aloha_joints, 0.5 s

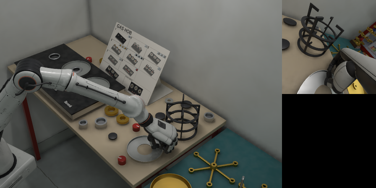R joints 55 32 88 -20 29 12, 481 -592 -1, -1 3 -100, 44 -90 -3, 0, tips 24 56 154, 27 73 156, 9 61 94, -14 58 84, -30 58 76. Torso joints 367. Base. Camera -559 -1076 1187, 69 39 -61, 50 -87 0
[0.955, 0.563, 1.532, -0.346, 0.510, 0.205, 0.00, 0.024, 0.056, 0.154, 0.027, 0.073, 0.156, 0.009, 0.061, 0.094, -0.014, 0.058, 0.084, -0.030, 0.058, 0.076, 0.367, 0.000, 0.000, 0.000]

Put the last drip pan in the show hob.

[0.945, 0.506, 1.534, -0.342, 0.570, 0.168, 0.00, 0.028, 0.077, 0.142, 0.031, 0.054, 0.144, 0.009, 0.064, 0.090, -0.014, 0.060, 0.080, -0.030, 0.059, 0.073, 0.367, 0.000, 0.000, 0.000]
